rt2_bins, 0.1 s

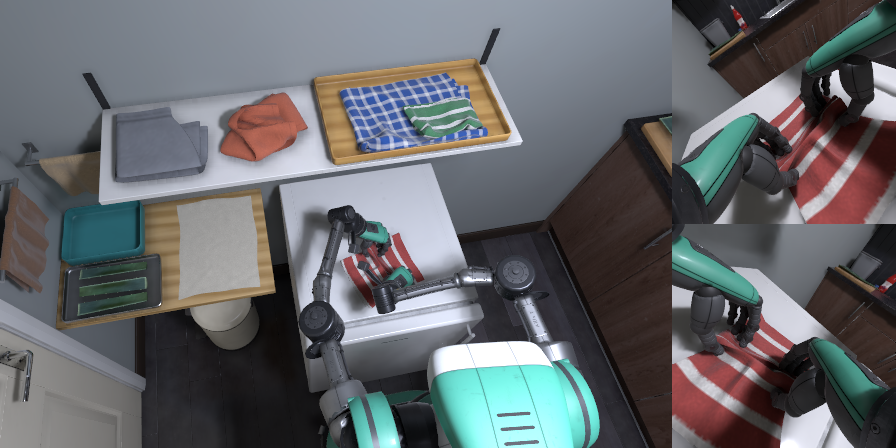R 486 10 21, 24 6 -97, 47 -88 6, 35, tips 16 25 123, 21 73 125, 4 76 124, -12 77 122, -27 76 109. L 585 34 21, -17 -4 -99, 5 100 -4, 25, tips 15 -19 124, 21 -58 126, 5 -62 126, -13 -59 122, -28 -58 109. Base. Camera 18 328 1360, 45 -12 -88, -19 -98 4

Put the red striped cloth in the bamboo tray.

0 128 128 128 128 128 128 181 128 128 128 128 128 128 128 127 128 127 129 128 128 127 128 128 128 128 128 128 128 218 128 127 128 128 129 128 128 129 128 128 129 128 128 130 128 128 128 128
